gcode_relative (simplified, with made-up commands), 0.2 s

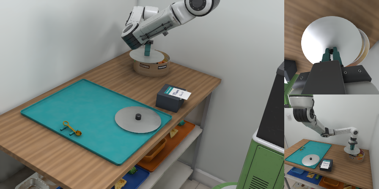R 733 -308 115, -1 1 -100, 56 -83 -1, 13. Base. Camera -203 1237 893, 45 -74 -50, -82 -56 10

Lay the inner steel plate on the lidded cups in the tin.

G91 G1 X-4.2 Y-30.4 Z-6.0 A0.0 B0.0 C0.0 S7.3
